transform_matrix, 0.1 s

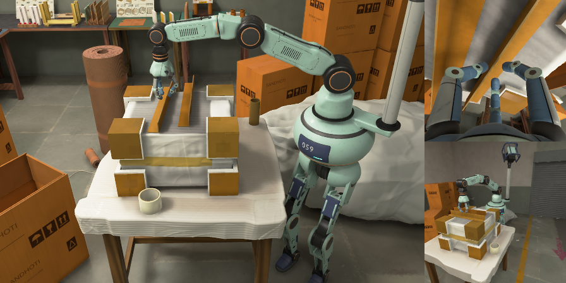R 435 -522 193, 0 0 -100, 69 -72 -1, 30, tips 0 -23 146, 20 11 147, -20 12 147. Base. Camera 1307 652 884, -59 -60 -54, -71 70 -1
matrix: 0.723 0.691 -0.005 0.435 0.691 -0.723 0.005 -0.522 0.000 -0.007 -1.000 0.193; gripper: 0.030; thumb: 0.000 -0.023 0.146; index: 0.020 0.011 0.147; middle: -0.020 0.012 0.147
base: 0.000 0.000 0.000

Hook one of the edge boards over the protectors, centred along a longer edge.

matrix: 0.720 0.694 -0.004 0.431 0.694 -0.720 0.004 -0.522 0.000 -0.006 -1.000 0.171; gripper: 0.022; thumb: 0.000 -0.020 0.146; index: 0.015 0.009 0.147; middle: -0.015 0.009 0.147
